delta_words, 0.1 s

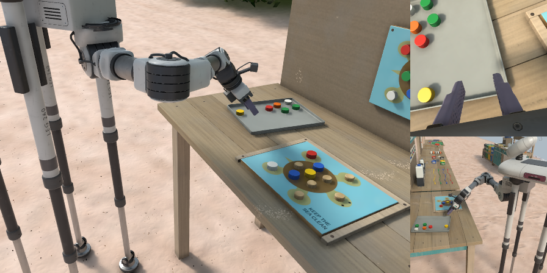R 174 488 1084, 57 80 19, 32 0 -95, 42. Base. Camera 570, 1 49 87, 100 -3 0

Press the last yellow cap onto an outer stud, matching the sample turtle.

R left 16 down 8 away 55 ccw 4
